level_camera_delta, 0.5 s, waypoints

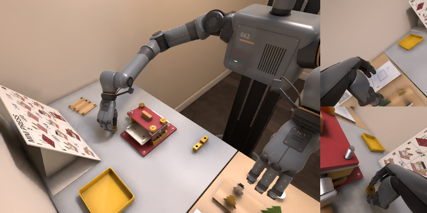R -234 648 561, -1 100 0, -25 0 -97, 10, tips 16 26 123, 25 61 125, 6 44 66, -13 41 59. L 224 411 218, -1 100 0, 71 0 71, 58, tips 17 -10 124, 27 -84 125, 6 -84 124, -16 -85 121. Base. Camera 666, -2 68 73, 100 3 0

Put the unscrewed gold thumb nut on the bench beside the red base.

R500504500500500500499t500500500i500500500m500500500r500501499 L500500500500500500501t500500500i500500500m500501500r500500500 B500500500
